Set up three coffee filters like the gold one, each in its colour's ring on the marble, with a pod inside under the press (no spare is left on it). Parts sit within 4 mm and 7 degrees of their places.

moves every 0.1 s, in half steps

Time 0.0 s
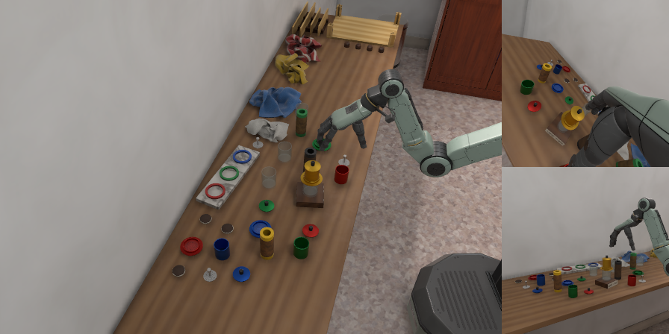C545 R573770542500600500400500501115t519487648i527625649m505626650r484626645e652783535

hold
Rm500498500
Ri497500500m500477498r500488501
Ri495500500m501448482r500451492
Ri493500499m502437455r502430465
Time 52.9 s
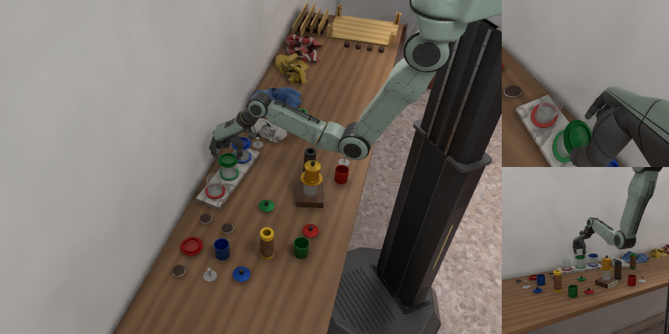C545 R473802566500600500401500517044t519513648i519600650m508553582r487551572e581758533

R470486416500496500500m500500507r500499506
R464498399500494500500r500498505
R459506390500492500500r500498504
R459510388500492502500m500500501
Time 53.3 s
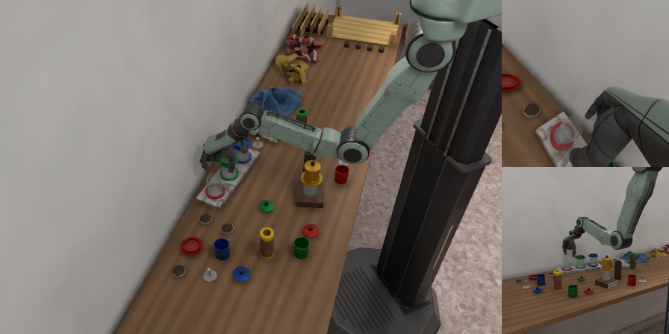C545 R465801546500600500401500513045t520513648i519600650m508553589r487549579e578758527

R459514388500494502500
R461516389498494500500
R461516389498492500500
R461516389500492502500
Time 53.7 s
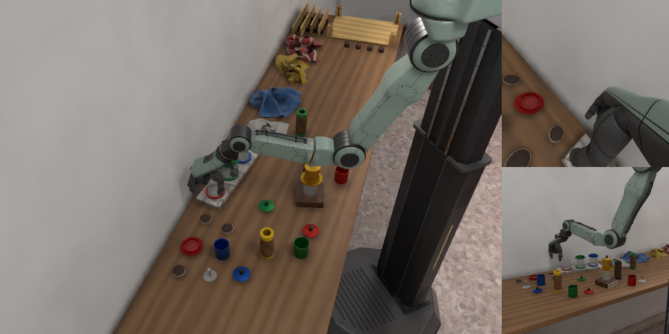C545 R456804521500600500400500508045t520513648i519600650m508552589r487548580e572756520

R461520391500494502500
R460524393500494502500
R462528397498494502500
R467536407498494502500
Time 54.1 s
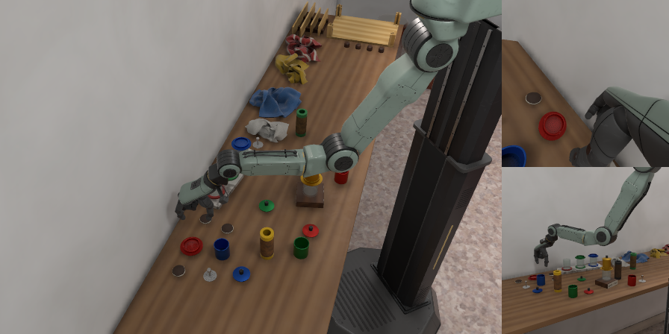C545 R447810497500600500400500503045t520513648i519600650m508552589r487548580e563751512

R476542433
R485542458500496500500
R492534481
R498522496
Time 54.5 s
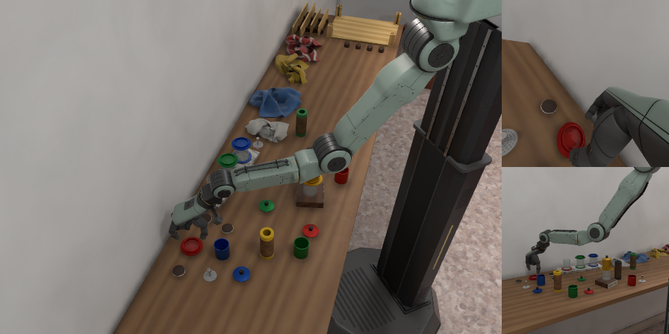C545 R443818486500600501400500500045t520513648i519600650m508552589r487548580e557746507

R502512502
hold
hold
hold
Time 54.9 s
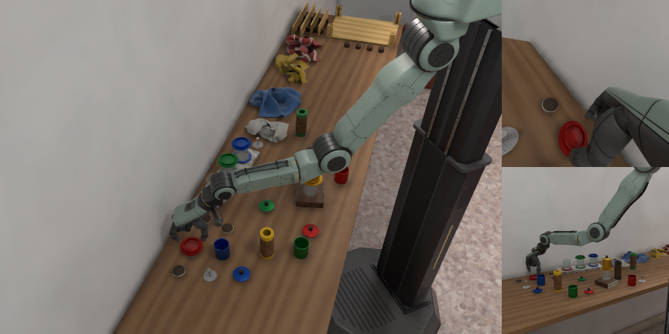C545 R444820486499600500400499500045t520513648i519600650m508552589r487548580e557746507

hold
R500516502t500504500i501497500
R500530502t500505500i501496500
R500532500i500495500
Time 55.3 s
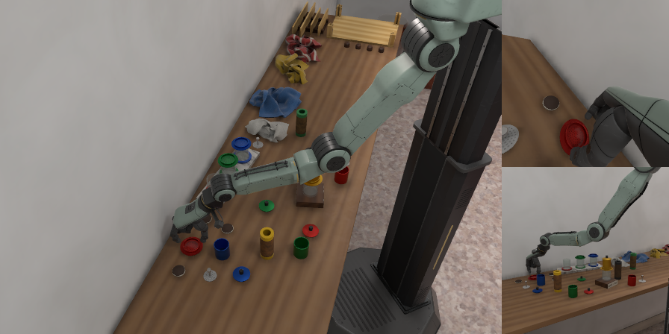C545 R444823487500600500400500500040t520516648i520598650m508552589r487548580e556746507

R498528500t500503500i500498500
R500522500t500509499i500492499m500500498r500501498
R502516500t500501500i500498500m500500501r500501500
Ri499500500m500500501r500500501
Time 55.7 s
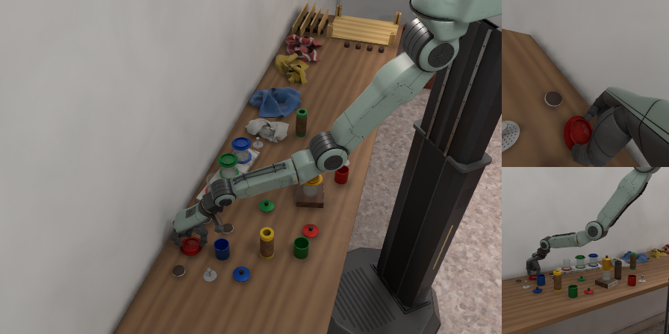C545 R443828487499600500400499500035t519519648i519594650m508552588r487549578e554745507

Ri500501500
R500504500t500499501
hold
Rt500502500i500497500
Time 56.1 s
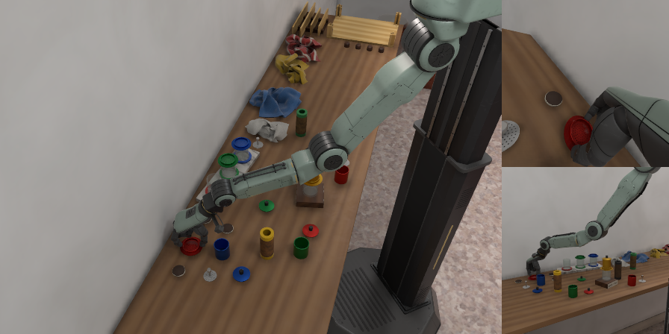C545 R443828487499600500400499500036t519518649i519594650m508553590r487548580e554744507

Rt501510499i501490499m500500497r500500497
Rt501518497i502483498m500499496r500500496
Rt501520497i502481497
R500502500t502520497i503480497m500500496r500500496
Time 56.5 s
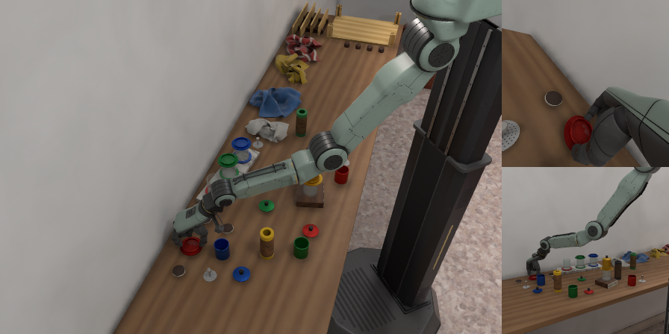C545 R443828487499600500400499500033t519520649i519593650m508552586r487548576e554744507

R502490500m500500496
R502474502m500500496r500500497
R504456515m500500496r500501497
R510444533500498500500
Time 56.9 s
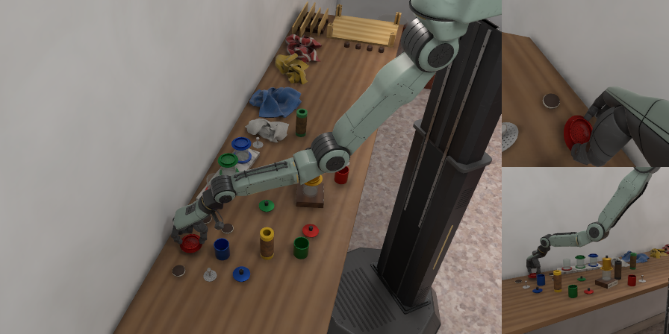C545 R444823488499600500400499500033t520520649i520593650m508552581r487549572e557747508

R517440556498496500500m500500496r500501497
R521440575500494500500
R524446587500492500500m500501497r500501497
R525452592500492500500
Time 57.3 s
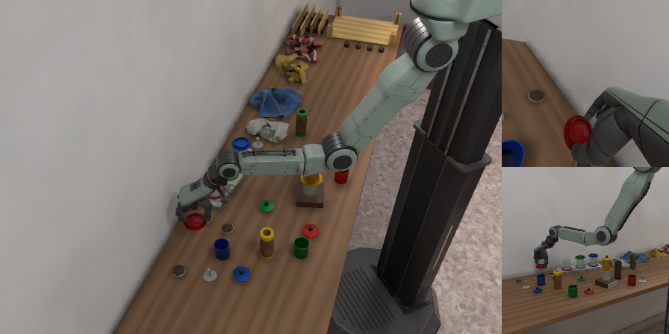C545 R448810503498600500400498496033t520520649i520593650m508552577r487550569e565752515

R527458594500492498500
R529460594500492498500m500501499r500501499
R529464596500492498500
R529468598500492498500
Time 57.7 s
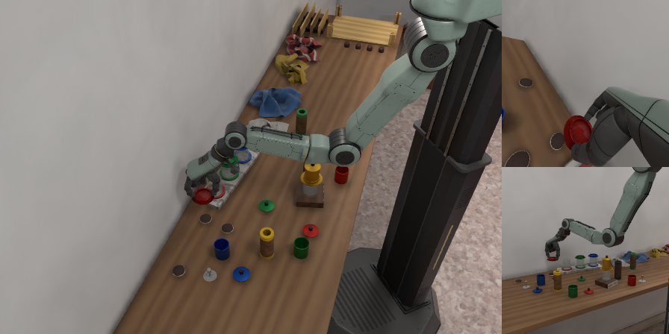C545 R454801523499600500401499490034t520520649i520593650m508554575r487551567e570754523

R527474598500492498500
R527484596500492498500
R523502577500494500500
R516520552500496500500
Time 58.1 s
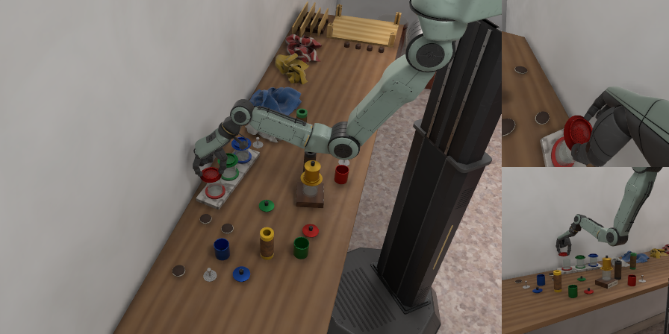C545 R460798543499600499401498484034t520520649i520593650m508554575r487551567e572755530

R507526525
R501520506
R500512500
hold
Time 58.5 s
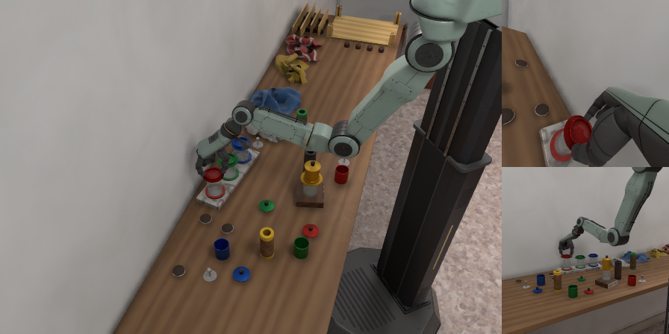C545 R461802546499600499401499483034t520520649i520593650m508554575r487551567e572755532

R500500500
hold
hold
hold
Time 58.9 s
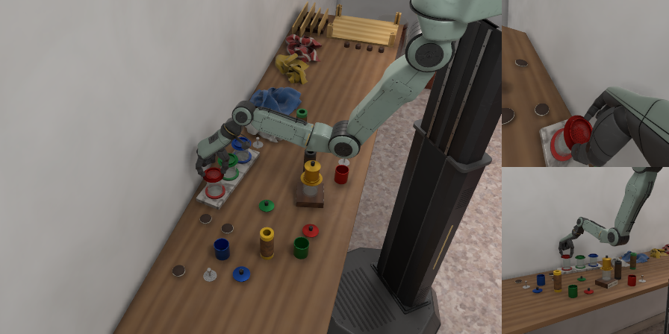C545 R461803546499600500401499483034t520520649i520593650m508554575r487551567e572755531

hold
R500506500
R502512502
R502516502
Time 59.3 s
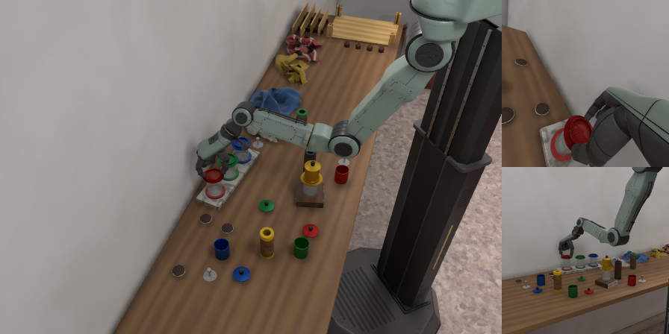C545 R461804546499600500401499483034t520520649i520593650m508554575r487551567e572755531

R500516500
R500512498
R500508498
R500504500
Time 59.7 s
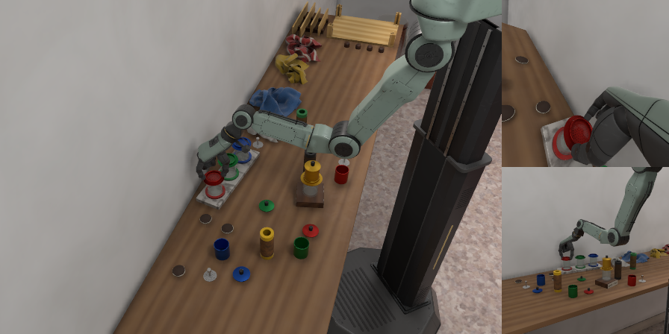C545 R461807546499600500401499483034t520520649i520593650m508554575r487551567e573755531

hold
hold
R500500500t501510499i501490499
Rt501500500i500499500
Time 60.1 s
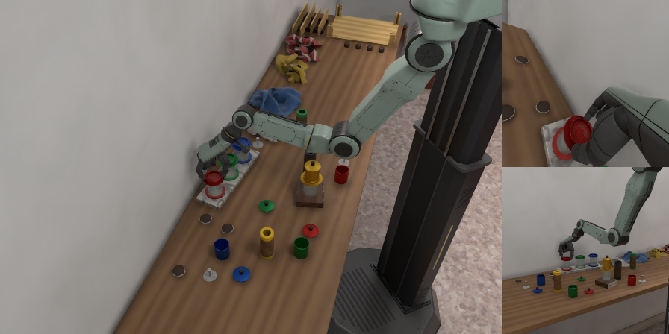C545 R461807547499600500401499483034t520520649i520593650m508554575r487551567e573755531

R500500500500498498500t500499500i500501500
hold
Rt499499500i500501500
R500498500t500499500i500501500
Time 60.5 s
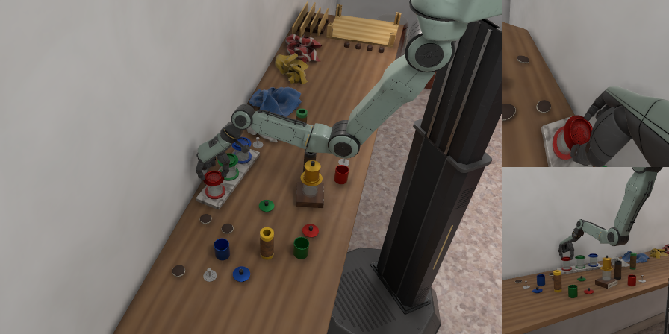C545 R461807547500600500402500482037t520518649i520595650m508554575r487551567e572755532

R500486498t500495500i500505500m500500501r500500501
R501472492500502500500t500491500i500508500m500499506r500498506
R506464470m500498509r500497508
R508466447i500503500m500498509r500497508
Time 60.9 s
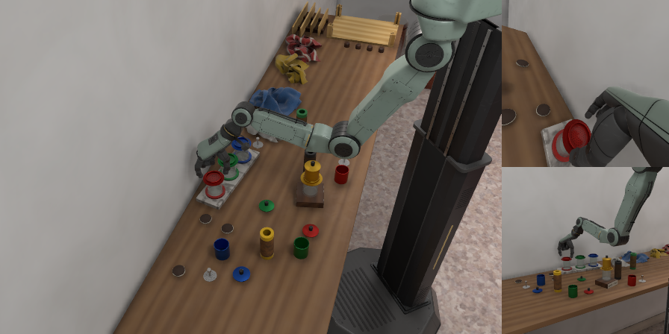C545 R461802544500600500401500484048t519511649i520602650m508552581r487549573e573755530

R510476419t500499500m500500507r500499506
R512486403m500501505r500500504
R513496395
R513500395
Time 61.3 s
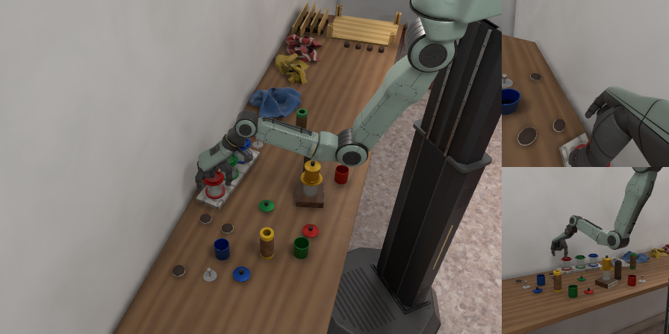C545 R464798524500600500401500484049t519510649i520603650m508553589r487548579e577757523

R513504395m500500501r500500501
R512508397
R514512397
R514516397
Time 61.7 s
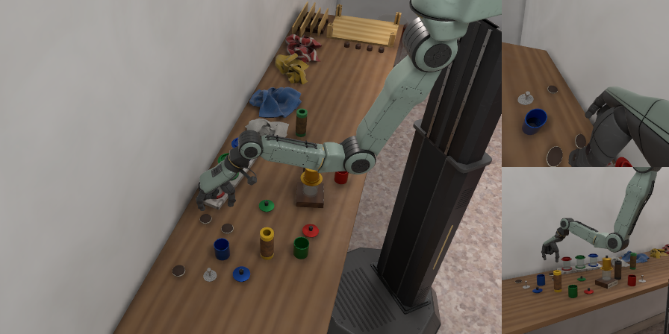C545 R467800501500600500401500484049t519510649i520603650m508553590r487548580e580759516

R512524399
R511532405
R509540429
R505542456
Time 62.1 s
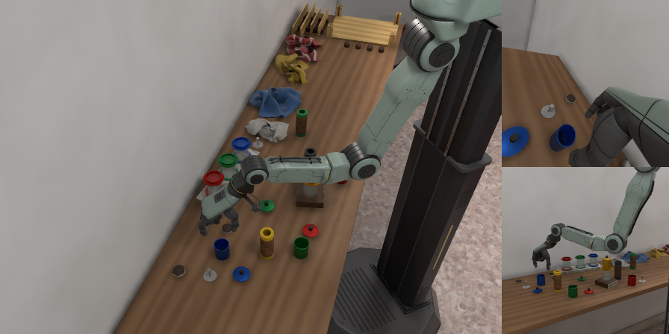C545 R469807481500600500401500484049t519510649i520603650m508553590r487548580e581759511

R502534480
R500522496
R500512500
hold
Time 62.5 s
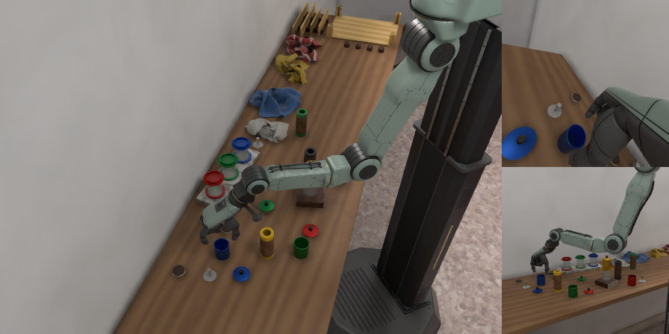C545 R470812479500600500401500483049t519510649i520603650m508553590r487548580e582759510

R502502500
hold
hold
hold
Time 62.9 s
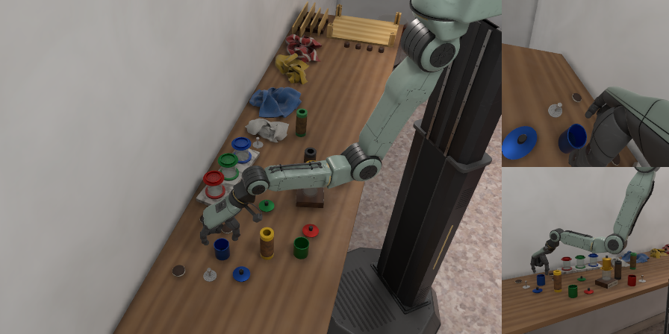C545 R470812479500600500401500483049t519510649i520603650m508553590r487548580e582759510

R500512500t500503500i500497500
R500524500t500505500i500495500
R500532500500500502500
R500532500t500504500i500495500
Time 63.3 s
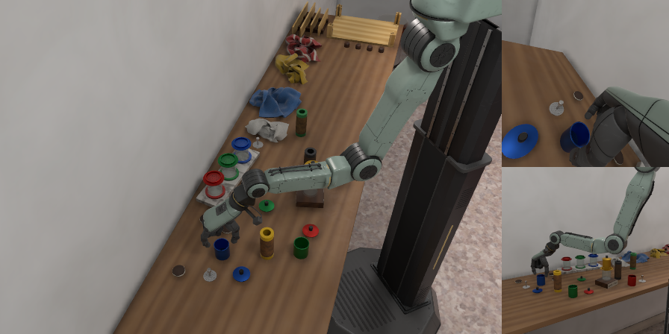C545 R470817479500600500401500483043t520514649i520599650m508553590r487548580e582759510

R502530500t500504500i500495500
R502524500t500504500i500495500
R500516500t500504500i500495500
R500510500t500504500i500495500
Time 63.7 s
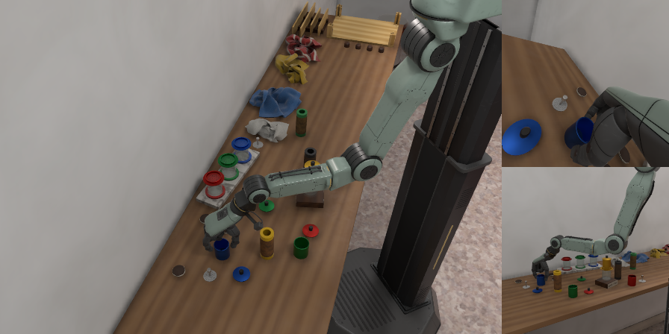C545 R470822479499600500401499483035t519518649i520592650m508553590r487548580e582759510

Rt500504500i500495500
Rt500504500i500495500
Rt500504500i500495500
Ri500496499
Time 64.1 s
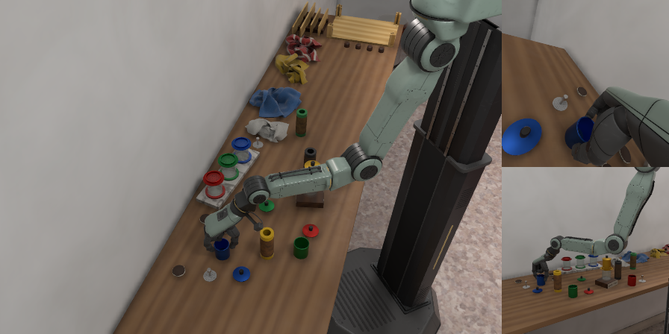C545 R470823479499600500401499483030t519521649i520588650m508553590r487548580e582759510

Rt501512498i501489498m500500497r500500497
Rt502519496i502482496m500499496r500500496
Rt502520496i503481496
Rt502521496i503478495m500500496r500500496
